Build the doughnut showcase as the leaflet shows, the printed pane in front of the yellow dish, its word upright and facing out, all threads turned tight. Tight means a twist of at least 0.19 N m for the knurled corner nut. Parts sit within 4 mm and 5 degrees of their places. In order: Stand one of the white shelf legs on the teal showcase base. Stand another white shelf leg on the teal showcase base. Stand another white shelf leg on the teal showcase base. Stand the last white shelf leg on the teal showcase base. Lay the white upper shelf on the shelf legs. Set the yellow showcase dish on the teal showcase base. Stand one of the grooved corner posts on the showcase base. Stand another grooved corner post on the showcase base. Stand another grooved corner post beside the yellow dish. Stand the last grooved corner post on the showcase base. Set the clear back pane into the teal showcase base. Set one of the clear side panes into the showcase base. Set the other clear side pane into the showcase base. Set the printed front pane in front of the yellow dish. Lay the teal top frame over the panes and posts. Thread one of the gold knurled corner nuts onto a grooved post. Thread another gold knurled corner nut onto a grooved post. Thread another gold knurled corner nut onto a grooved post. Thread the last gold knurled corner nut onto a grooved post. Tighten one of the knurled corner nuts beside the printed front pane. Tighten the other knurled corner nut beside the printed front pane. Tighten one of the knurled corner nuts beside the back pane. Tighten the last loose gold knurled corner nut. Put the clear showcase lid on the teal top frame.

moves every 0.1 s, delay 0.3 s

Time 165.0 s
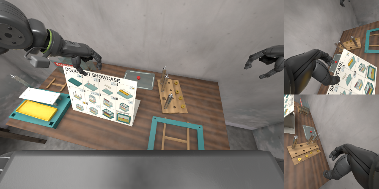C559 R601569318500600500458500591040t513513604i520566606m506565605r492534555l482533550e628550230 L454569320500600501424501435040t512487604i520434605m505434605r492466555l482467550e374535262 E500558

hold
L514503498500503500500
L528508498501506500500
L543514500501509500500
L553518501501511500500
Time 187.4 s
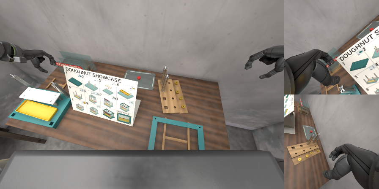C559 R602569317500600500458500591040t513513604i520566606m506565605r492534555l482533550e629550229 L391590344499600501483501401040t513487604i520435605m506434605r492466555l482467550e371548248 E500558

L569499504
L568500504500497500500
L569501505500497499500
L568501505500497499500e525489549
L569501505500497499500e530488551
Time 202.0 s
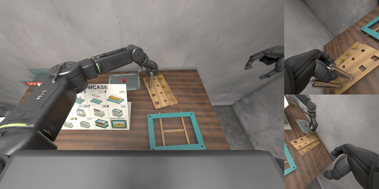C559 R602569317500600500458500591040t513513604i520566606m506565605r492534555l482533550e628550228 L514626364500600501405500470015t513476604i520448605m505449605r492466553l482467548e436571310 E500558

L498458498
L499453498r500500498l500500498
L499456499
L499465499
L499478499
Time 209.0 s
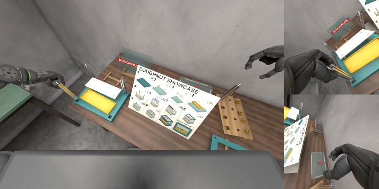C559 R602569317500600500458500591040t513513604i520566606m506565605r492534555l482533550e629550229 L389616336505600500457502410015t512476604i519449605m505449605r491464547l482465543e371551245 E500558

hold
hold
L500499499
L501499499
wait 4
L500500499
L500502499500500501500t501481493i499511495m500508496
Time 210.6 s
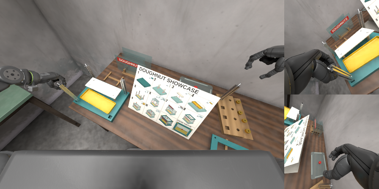C559 R602569317500600500458500591040t513513604i520566606m506565605r492534555l482533550e629550229 L389618336504600500457501410014t510476604i520450605m505449605r491464547l482465543e371551245 E500558

L500504499t504480494i498509497
L500505499
L500506499
L500499499
hold
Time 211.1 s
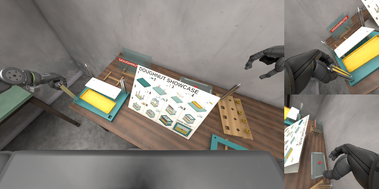C559 R602569317500600500458500591040t513513604i520566606m506565605r492534555l482533550e629550229 L389619336503600500458501409014t510476604i520450605m505449605r491464547l482465543e371552246 E500558

hold
hold
hold
hold
L500495499
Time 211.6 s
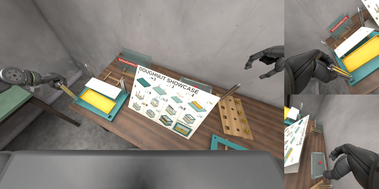C559 R602569318500600500458500591040t513513604i520566606m506565605r492534555l482533550e629550229 L390619336503600499457501409014t511476604i519449605m505449605r491464547l482465543e371552246 E500558

L500491499
L500490499
hold
hold
hold
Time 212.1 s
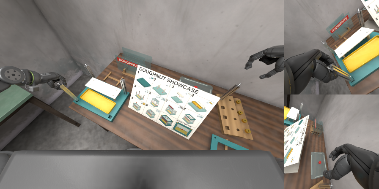C559 R602569317500600500458500591040t513513604i520566606m506565605r492534555l482533550e629550229 L390617336503600499457501410014t511476604i519449605m505449605r491464547l482465543e371552246 E500558

hold
hold
L500501499
L500502500500499501500
L500504500
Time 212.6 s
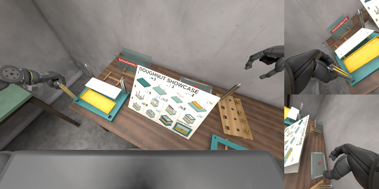C559 R602569317500600500458500591040t513513604i520566606m506565605r492534555l482533550e629550229 L390616336503600499457501410014t511476604i519449605m505449605r491464547l482465543e371551245 E500558

L501504500t504480493i499511496m500508497
L501504499500499501500
L501504499
L500504499
L500504499
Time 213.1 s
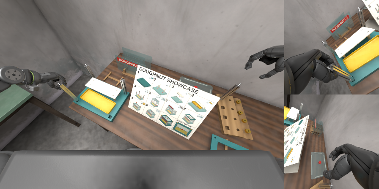C559 R602569317500600500458500591040t513513604i520566606m506565605r492534555l482533550e629550229 L390618336502600499458500409014t511476604i520449605m505449605r491464547l482465543e371552246 E500558

L500504499
L500505499
L500499499
hold
hold
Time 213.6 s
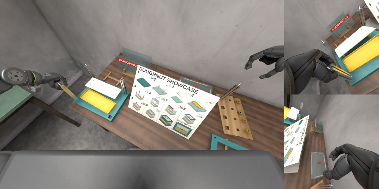C559 R602569317500600500458500591040t513513604i520566606m506565605r492534555l482533550e629550229 L389619336502600500459500409014t512476604i520449605m506449605r491464547l482465543e371552246 E500558

hold
hold
hold
L500495499t505480493m499509496
L500492499
L500491499
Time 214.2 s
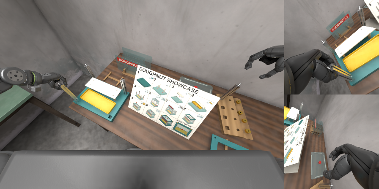C559 R602569317500600500458500591040t513513604i520566606m506565605r492534555l482533550e629550229 L390619336502600499459500409014t512476604i520449605m506448605r491464547l482465543e371552246 E500558

hold
hold
hold
hold
hold
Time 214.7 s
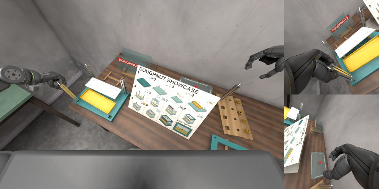C559 R602569317500600500458500591040t513513604i520566606m506565605r492534555l482533550e629550229 L390617336501600499459500409014t513476604i520449605m505449605r491464547l482465543e371551245 E500558

L500500499500501500500
L500501499
L501503499501502501500
L501503499501502501500
L501503498
L500503498t502480493
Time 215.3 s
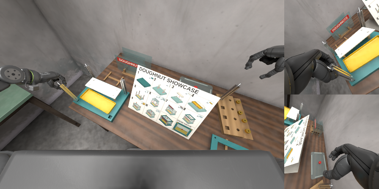C559 R602569317500600500458500591040t513513604i520566606m506565605r492534555l482533550e629550229 L390617336502600499458500409014t513476604i520449605m505449605r491464547l482465543e371551245 E500558

L500504498
L500504499
L500504499
L500504499
L500504499
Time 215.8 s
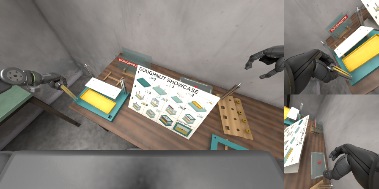C559 R602569317500600500458500591040t513513604i520566606m506565605r492534555l482533550e629550229 L390619336501600500457500410014t513476604i520449605m505449605r491464547l482465543e371552246 E500558

L501505499
L501506499
L500506499
L500506499
L500506499
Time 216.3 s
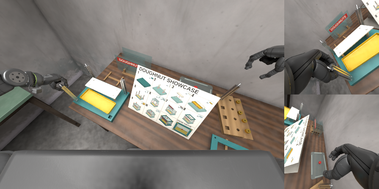C559 R602569317500600500458500591040t513513604i520566606m506565605r492534555l482533550e629550229 L390621336501600500457500410014t513476604i520449605m505449605r491464547l482465543e371552246 E500558

L500506499
L500505499
L500503499
hold
hold
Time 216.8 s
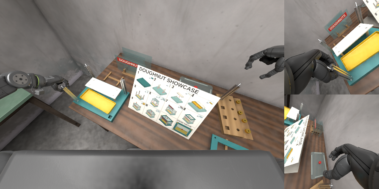C559 R602569317500600500458500591040t513513604i520566606m506565605r492534555l482533550e629550229 L390624336501600500457500410014t513476604i520449605m505449605r491464547l482465543e371553247 E500558

hold
R509507505500504500500 Lt502485496i498509497m500506498
R519514510500508500500 Lt501495499i499503499m500502499
R530524517500514500500 Lt500501500i500499500m500499500
R537530522500517500500 L500499499t500501500
R540535525500519500500 L500491499t500501500i500498500m500498500
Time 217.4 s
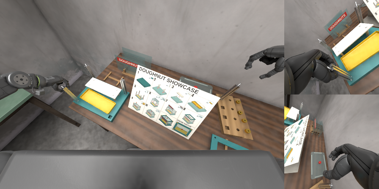C559 R602570318500600500459500591040t513513604i520566606m506565605r492534555l482533550e629550229 L390624336501600500457500410014t513476604i520449605m505449605r491464547l482465543e371553247 E500558

R542537526501519499500 L500481499t500502500i500498500m500498500
R541538525501520499500 L500471499t500505500i500493500m500493500r500501501l500501501
R541540524501520499500 L501465498t500510500i500488500m500488500
R540541524501520499500 L502456494t500507500r500502505l500501503
R538543523501520499500 L504448490r500501504
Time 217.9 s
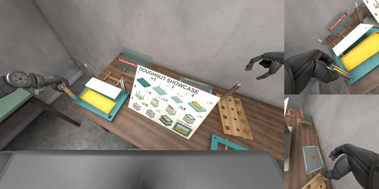C559 R617582327499600499480501598040t513513604i520566606m505565605r492534555l482533550e629549231 L390622336501600500457500410020t512479604i520447605m505447605r491464547l482465543e371553247 E500558

R534545521501520499500 L506441483l501501505
R528546517501518499500 L509438477r500500502
R518541510501513499500 L510437472499500500500l501501503
R509533504501508499500 L511437471r500500502
R503521501 L511439470499499500500l500500501
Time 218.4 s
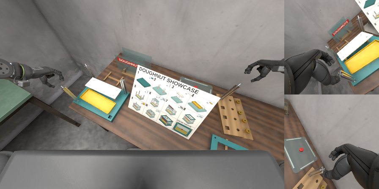C559 R633599337499600499508501600040t513513604i520566606m505565605r492534555l482533550e629549239 L391604333500600500457501410039t512487604i520435605m506435605r492466551l482466546e370548240 E500558

L511442471r500500502l500500501e502494480
L509451475e502497485
L507462480e501500490
L505477487r500500501
hold
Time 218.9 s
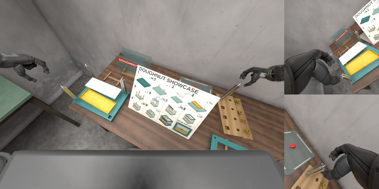C559 R637611340500600500520500598040t513513604i520566606m505565605r492534555l482533550e629550244 L395579322500600500458500409040t512487604i520435605m506435605r492466554l482467549e371542230 E500558

hold
L500499499
hold
hold
hold
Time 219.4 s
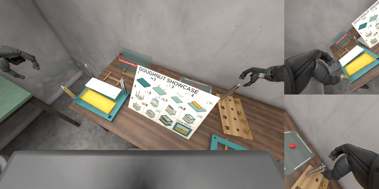C559 R637612340500600500520500598040t513513604i520566606m505565605r492534555l482533550e629550244 L397569317500600500458500409040t512487604i520435605m506435605r492466555l482467550e371542227 E500558

hold
R498500499
hold
hold
R499499499
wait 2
R500509499
R500518499
R500527499
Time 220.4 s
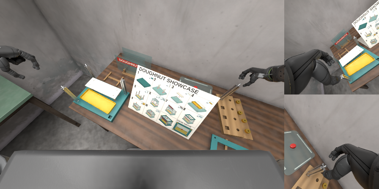C559 R637612340500600500520500598040t513513604i520566606m505565605r492534555l482533550e629550244 L397569318500600499458500409040t512487604i520435605m506435605r492466555l482467550e371542227 E500558

R500530499
R500528499
R500524499
R500516499
hold
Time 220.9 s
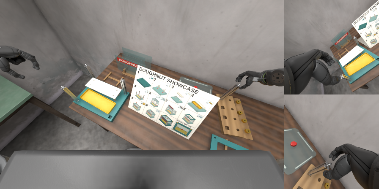C559 R637619340500600500520500598040t513513604i520566606m505565605r492534555l482533550e629551246 L397569318500600499458500409040t512487604i520435605m506435605r492466555l482467550e371542227 E500558

hold
hold
hold
Rt500505500i500494500m500495500
hold
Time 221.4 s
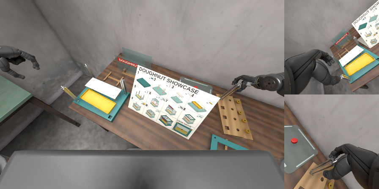C559 R637626340500600500520500598040t513513604i520566606m505565605r492534555l482533550e628552249 L397569318500600499458500409040t512487604i520435605m506435605r492466555l482467550e371542227 E500558

Rt500505500i500494500m500495500
Rt500504500i500494500m500495500
Rt500504500i500494500m500495500
Rt500504500i500494500m500495500
Rt500504500i500493500m500494500
Rt500504500i500493500m500494500
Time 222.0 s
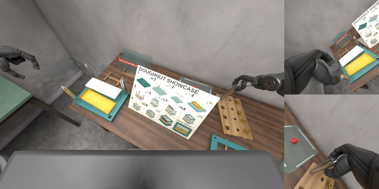C559 R637626340500600500520500598026t513519604i520558606m505558605r492534555l482533550e628552249 L397569318500600499458500409040t512487604i520435605m506435605r492466555l482467550e371542227 E500558

Rt500504500m500494500
Rt499500500i500499499
Rt500509498i499494498m500497498r500500499
Rt501518495i498491497m499494497r500500497l500500498
Rt502524492i498488496m499492495l501500498
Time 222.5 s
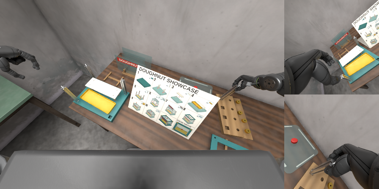C559 R637626340500600500520500598017t513521605i520551606m506551606r492534555l482533550e628552249 L397569318500600499458500409040t512487604i520435605m506435605r492466555l482467550e371542227 E500558

hold
R500494499t502516495i498490497m500493497r500500498l501501498
R499486499r500500498
R499473499500499500500t503516495r500500498l500500498
R499461499500497500500r500500498l500500498
R500450498500495500500t503518495i499489496r500500498
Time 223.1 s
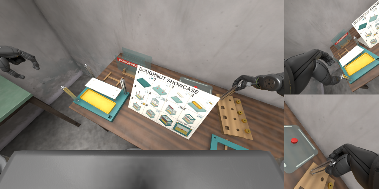C559 R637626340500600500520500598015t512523605i520550606m505551605r492534552l483533547e628552248 L397569318500600499458500409040t512487604i520435605m506435605r492466555l482467550e371542227 E500558

R500440499500493500500t502519494i498488496m499492497r500500498l500500498
R500433499500492501500t502521493i498487495m499491496r500501498
R499430499500491501500t503522492m499490495l500501499
R499429499500490500500l500501499
R498429499500490500500i498487495m500491496r500501499
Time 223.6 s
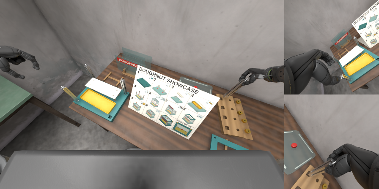C559 R637610340500600500516500599015t513523605i520550606m505551605r492534549l482534545e629550244 L397569317500600499458500409040t512487604i520435605m506435605r492466555l482467550e371542227 E500558

R487436496500490500500
R468449492500490500500
R450463489500491500500
R439472486500491500500
R434478486499491501500
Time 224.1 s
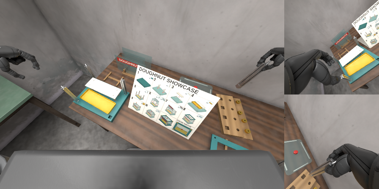C559 R636582340500600501502499600014t513523604i521550606m506550605r492535547l482535543e629548243 L397569318500600499458500409040t512487604i520435605m506435605r492466555l482467550e371542227 E500558

R433481485499490501500
R433484485499490501500
R432485485500490501500
R432486485500491501500
R431486485500491501500
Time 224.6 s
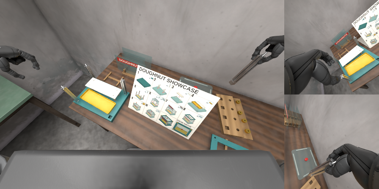C559 R616571336500600501491499600014t513523604i521550606m506550605r492535547l482535543e629547241 L397569318500600499458500409040t512487604i520435605m506435605r492466555l482467550e371542227 E500558

R431486485500491501500
R431487485499490501500
R431487485499490501500e493488530
R431488485499490501500e491481534
R431488485500490500500
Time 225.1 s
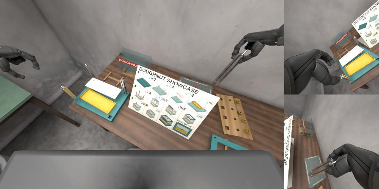C559 R586564330500600501477499597014t513523604i521550606m506550605r492535547l482535543e629545246 L397569318500600499458500409040t512487604i520435605m506435605r492466555l482467550e371542227 E500558

R431489484500491500500
R431489484500491501500e481474542
R431489484500490501500e477466540
R432490484500490501500t504522492i496486494r499501499e472457536
R432490484500490501500e467453535
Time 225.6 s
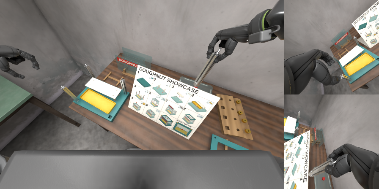C559 R558559324501600500464500593014t513523604i521550606m506550605r492535547l482535543e625539260 L397569318500600499458500409040t512487604i520435605m506435605r492466555l482467550e371542227 E500558

R432490484500491501500e462456536
R432491484500491501500e456461538 L500499498
R432491485500491501500e452466538
R432492485500490501500e448469535
R431492484500490501500
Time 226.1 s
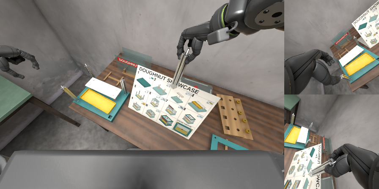C559 R531555318501600500452500587014t514523604i519550606m506550605r491536547l482535543e614523276 L397569317500600499458500409040t512487604i520435605m506435605r492466555l482467550e371542227 E500558

R431492484500490501500
R431492484500491501500
R431493484500491501500
R431494484500491501500e436485519
R431495484500490502500e436487514
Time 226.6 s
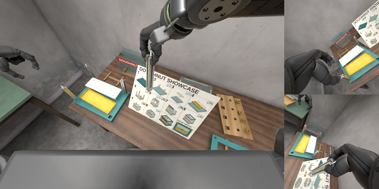C559 R503552312501600501440500580014t514523604i519550606m506550605r491536547l482535543e593509290 L397569317500600499458499409040t512487604i520435605m506435605r492466555l482467550e372542226 E500558

R432497484500490502500t501522493e436490510
R432498484500490502500
R435504484500491501500
R440513486500491501500
R454529489500491501500
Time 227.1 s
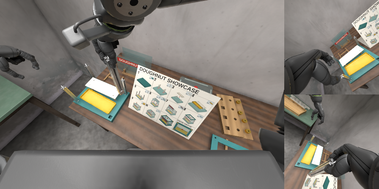C559 R475550306501600500430500572014t514523604i519550606m506550605r491536547l482535543e567503297 L398569317500600499458500409040t512487604i520435605m506435605r492466555l482467550e372542227 E500558

R473547493500490502500t502522492i499487495
R489560496500490502500
R498568498500490502500
R501570498500491501500e494546522
R501570498500491500500e494555523
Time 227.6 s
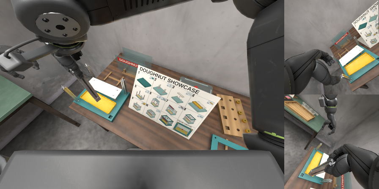C559 R453557302501600500422501562014t513523605i520550606m506550605r491536547l482535543e546506301 L398569317500600499458500409040t512487604i520435605m506435605r492466555l482467550e372542227 E500558

R500569498500491500500e496567523
R500569498500491500500e498570519
R500568501500492501500e500574514
R499566505500494501500e501572509
R498559509e501568503
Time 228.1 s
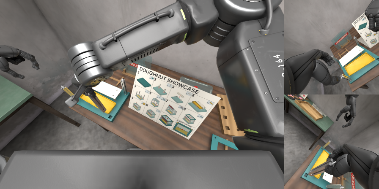C559 R452585302500600500414500551014t513523605i521550606m506550605r491536547l482535543e544525310 L398569317500600499458500409040t512487604i520435605m506435605r492466555l482467550e372542227 E500558

R498548510e500556499
R499533508
R500518504
hold
hold
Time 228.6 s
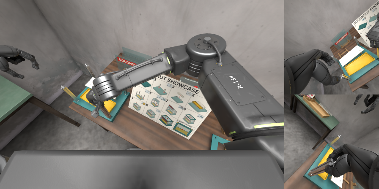C559 R451609303500600500410500544014t513523605i521550606m506550605r491536547l482535543e544553313 L398569317500600499458500409040t512487604i520435605m506435605r492466555l482467550e372542226 E500558

hold
hold
hold
Rt504523492
R502498499
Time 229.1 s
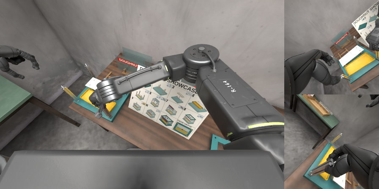C559 R450616305500600500410500544014t513523605i521550606m506550605r491536547l482535543e544558313 L398569317500600499458500409040t512487604i520435605m506435605r492466555l482467550e372542226 E500558

hold
hold
hold
R501500500
R501501500
R500503500
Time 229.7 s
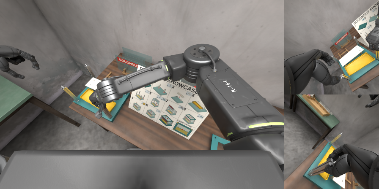C559 R451616305500600500410500544014t514523605i521550606m506550605r491536547l482535543e545558313 L398569317500600499458500409040t512487604i520435605m506435605r492466555l482467550e372542226 E500558

R500504500
R500505500501500499500
R500504500
R501504499e501509499
R501503499e502514498
R501503499e503515498
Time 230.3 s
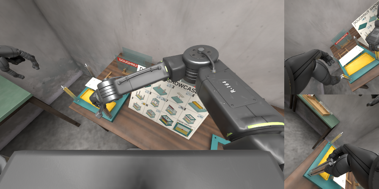C559 R450617306500600500410500544014t514523605i521550606m506550605r491536547l482535543e544558313 L398569317500600499458500409040t512487604i520435605m506435605r492466555l482467550e372542226 E500558

R501503499e501512498
R501504499e499509498
R501506499e500506499
R501508499e500505499
R501499499
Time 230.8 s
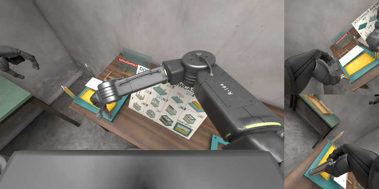C559 R450619306500600501410500544014t514523605i521550606m506550605r491536547l482535543e544563312 L398569317500600499458500409040t512487604i520435605m506435605r492466555l482467550e372542226 E500558

hold
hold
hold
R502499499
hold
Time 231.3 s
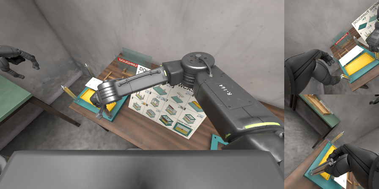C559 R450619306501600501410500544014t514523605i521550606m506550605r491536547l482535543e544563312 L398569317500600499458500409040t512487604i520435605m506435605r492466555l482467550e372542227 E500558

R502497499
R501492499
R501489499
R501490499
hold
